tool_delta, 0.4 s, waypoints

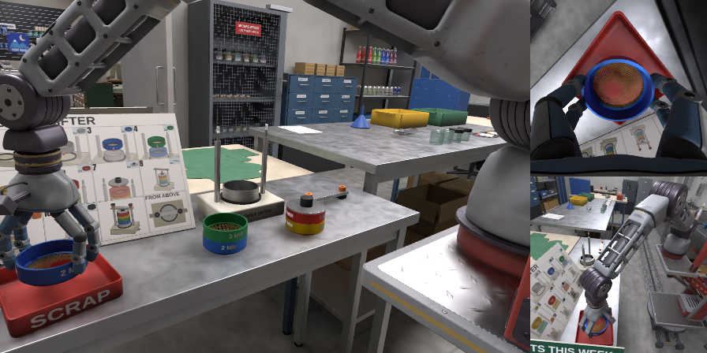R -331 309 495, 0 100 0, -100 0 1, 86, tips 19 -52 147, 18 50 147, -18 50 147, -18 -53 147. Base. Camera 382, 2 29 96, 100 -6 0

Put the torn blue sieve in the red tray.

R494503531500500501485t500512500i500478499m500478499r500526499 B500500500
